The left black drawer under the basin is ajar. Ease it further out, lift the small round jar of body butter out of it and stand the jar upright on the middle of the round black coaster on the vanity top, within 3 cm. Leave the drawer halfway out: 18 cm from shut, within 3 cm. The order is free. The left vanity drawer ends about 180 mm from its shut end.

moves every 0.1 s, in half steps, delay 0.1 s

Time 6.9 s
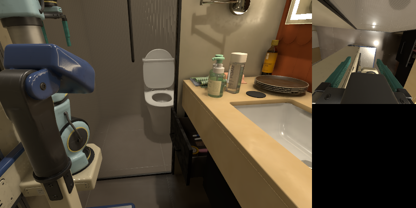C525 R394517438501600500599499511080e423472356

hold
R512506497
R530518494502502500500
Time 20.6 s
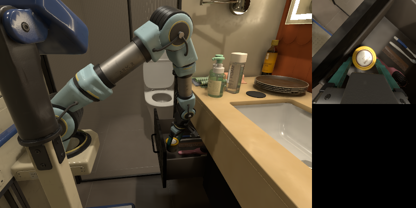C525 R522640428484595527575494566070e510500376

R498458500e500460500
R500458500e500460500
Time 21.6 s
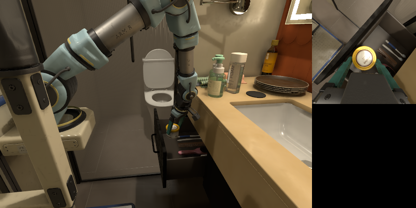C525 R522617428484595527575494566070e511475376

R500456500e500458500
R500456500e500458498
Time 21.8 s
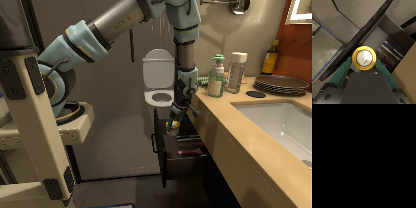C525 R522612428484595527575494566070e511471376

R500458500e500458498
R500458500e500458500
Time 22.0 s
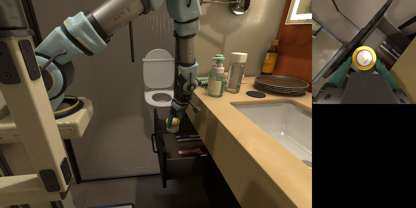C525 R522608428484595527575494566070e511466376

R498460500e502460500
R498464498e504464500
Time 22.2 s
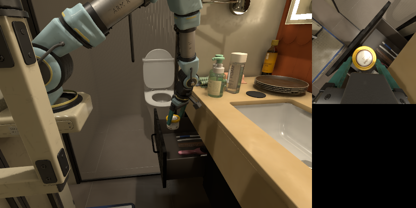C525 R522605428484595527575494566070e511464376

R500474498e504474500
R500484500e504486500
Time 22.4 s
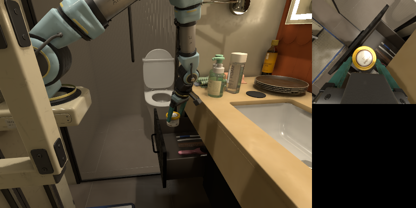C525 R522601428484595527575494566070e511460376

Re500494498
hold
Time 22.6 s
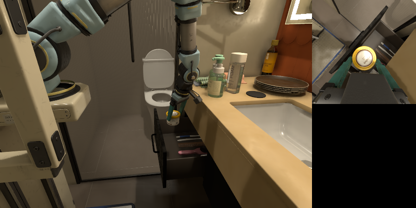C525 R522600428484595527575494566070e512459376

hold
hold
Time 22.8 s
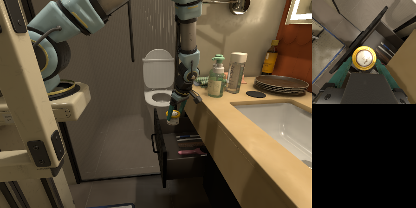C525 R522599428484595527575494566070e511458376

hold
R500478498500504500500
